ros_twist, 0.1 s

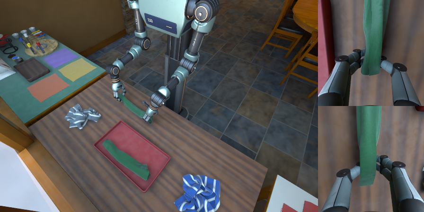R 424 -139 817, 14 26 -95, 99 -1 15, 1, tips 0 -8 144, 12 10 146, -12 10 146. L 438 137 817, 14 -26 -95, -99 1 -14, 5, tips 0 10 144, 12 -11 146, -12 -12 146. Base. Camera 871 567 1724, -49 -38 -78, -61 79 0

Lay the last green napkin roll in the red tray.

right_twist: {linear: {x: 0.014, y: -0.003, z: 0.047}, angular: {x: 0.07, y: -0.11, z: -0.01}}
right_gripper: {position: 0.001}
right_thumb: {thumb_x: 0.000, thumb_y: 0.000, thumb_z: 0.000}
right_index: {index_x: 0.000, index_y: 0.000, index_z: 0.000}
right_middle: {middle_x: 0.000, middle_y: 0.000, middle_z: 0.000}
left_twist: {linear: {x: 0.006, y: -0.006, z: 0.055}, angular: {x: -0.03, y: -0.15, z: -0.01}}
left_gripper: {position: 0.000}
left_thumb: {thumb_x: 0.000, thumb_y: 0.000, thumb_z: 0.000}
left_index: {index_x: 0.000, index_y: 0.000, index_z: 0.000}
left_middle: {middle_x: 0.000, middle_y: 0.011, middle_z: 0.002}
cmd_vel: {linear: {x: 0.000, y: 0.000}, angular: {z: 0.00}}
